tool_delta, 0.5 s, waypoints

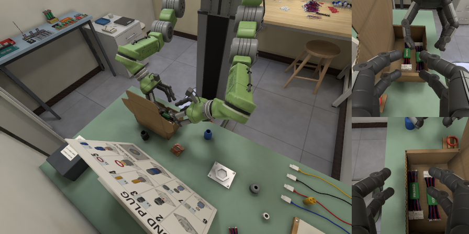R -86 536 479, 54 75 -38, -57 -1 -82, 58, tips 18 -38 147, 18 37 147, -18 36 147, -18 -37 147. L -33 489 396, -69 56 45, 55 0 84, 26, tips 18 21 147, 18 -21 147, -18 -23 147, -18 23 148. Base. Camera 626, -6 80 60, 100 8 0

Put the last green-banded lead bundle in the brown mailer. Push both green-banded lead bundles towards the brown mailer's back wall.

R511506483513486465566t500465499i500536499m500536499r500464499 L572460438499507501501t500500500i500500500m500502499r500498500 B500500500
